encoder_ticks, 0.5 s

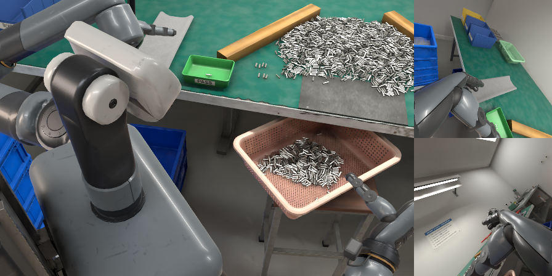R joints -9 41 -1 134 -139 10 -100, 488 -97 964, 45 89 5, 84 -44 33, 96, tips 17 -13 122, 29 106 124, 6 107 125, -18 107 121. L joints -63 62 86 144 -118 93 -22, 322 487 967, 84 23 -50, 46 -78 42, 96, tips 17 13 122, 29 -106 124, 6 -107 125, -18 -107 121. Torso joints 471. Camera -5 -308 1521, 35 58 -73, 85 -52 0
1941,2517,2034,3575,465,2157,911,96,17,-13,122,29,106,124,6,107,125,-18,107,121,1334,2757,3027,3684,705,3109,1802,96,17,13,122,29,-106,124,6,-107,125,-18,-107,121,471

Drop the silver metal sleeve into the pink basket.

1941,2517,2034,3575,465,2157,911,96,17,-13,122,29,106,124,6,107,125,-18,107,121,1334,2757,3027,3684,705,3109,1802,74,17,13,122,29,-105,123,6,-47,89,-13,-41,90,471
